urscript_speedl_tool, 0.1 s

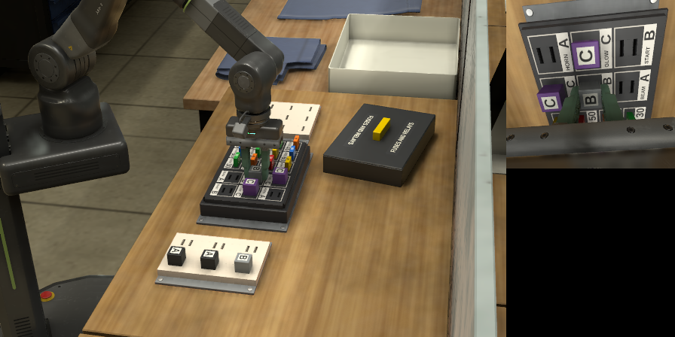R -28 896 1542, 0 100 0, -97 0 22, 27. Base. Camera 963, -2 50 87, 100 4 0

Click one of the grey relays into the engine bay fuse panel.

speedl(in_tool([0.000, 0.000, 0.000, 0.00, 0.00, 0.00]), a=5)
rq_move(165)
set_base([0.000, 0.000, 0.00])
